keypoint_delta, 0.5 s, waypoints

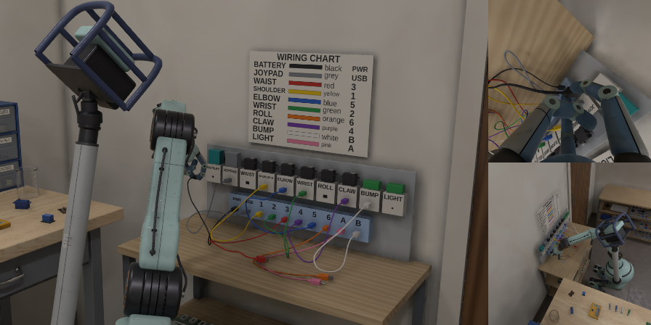R -154 462 1847, 27 85 45, 44 -53 73, 21, tips 0 28 100, 12 3 143, -15 2 144. Base. Camera 652, 0 22 98, 100 -1 0

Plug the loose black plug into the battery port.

R517523548515488517505500494t500500500i483498491m515497493 B500500500
